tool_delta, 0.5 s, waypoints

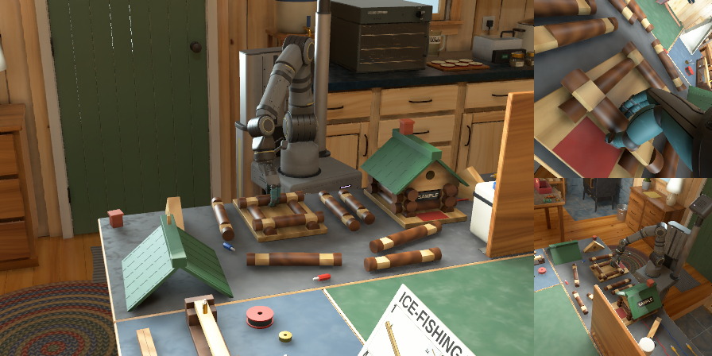R 16 735 1761, -8 97 24, 32 25 -91, 36, tips 13 14 105, 18 62 106, 3 62 105. Base. Camera 1573, 0 35 94, 100 0 0

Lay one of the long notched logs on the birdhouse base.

R501495476501500501512t500495500i499507500m500507500 B500500500
